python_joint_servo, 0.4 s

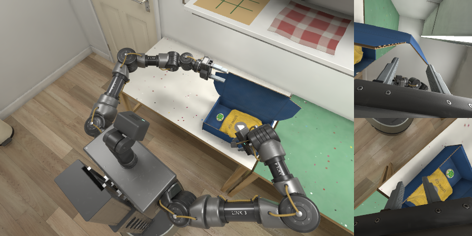R joints 132 50 -109 117 -71 33 1, 463 -268 171, 7 29 -95, 30 91 30, 40. L joints 105 29 -105 84 13 22 -168, 660 -17 309, 22 -97 1, -5 0 100, 61. Torso joints 534. Base. Camera -6 -312 1060, 37 35 -86, 67 -74 -1
right.servo_j([2.312, 0.865, -1.902, 2.040, -1.245, 0.570, 0.018])
right.gripper.move(0.040)
left.servo_j([1.828, 0.504, -1.839, 1.473, 0.223, 0.379, -2.929])
left.gripper.move(0.061)
torso.move(0.534)
base.move(0.000, 0.000, 0.000)

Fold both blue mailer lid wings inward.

left.servo_j([1.832, 0.552, -1.843, 1.505, 0.224, 0.397, -2.936])
left.gripper.move(0.058)
